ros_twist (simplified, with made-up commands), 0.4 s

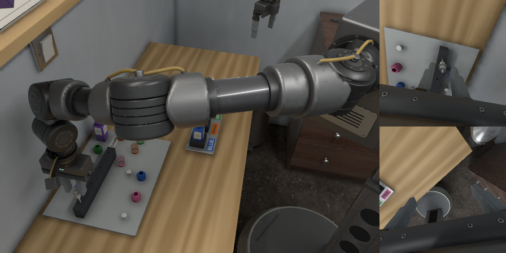R 541 -265 204, 0 0 -100, 0 -100 0, 110. L 483 658 109, 0 0 -100, 87 50 0, 30. Base. Camera -69 847 815, 48 -55 -68, -73 -68 3

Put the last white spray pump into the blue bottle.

right_twist: {linear: {x: 0.000, y: 0.000, z: 0.000}, angular: {x: 0.00, y: 0.00, z: 0.00}}
right_gripper: {position: 0.110}
left_twist: {linear: {x: 0.001, y: -0.001, z: -0.005}, angular: {x: 0.00, y: 0.00, z: 0.00}}
left_gripper: {position: 0.030}
cmd_vel: {linear: {x: 0.000, y: 0.000}, angular: {z: 0.000}}
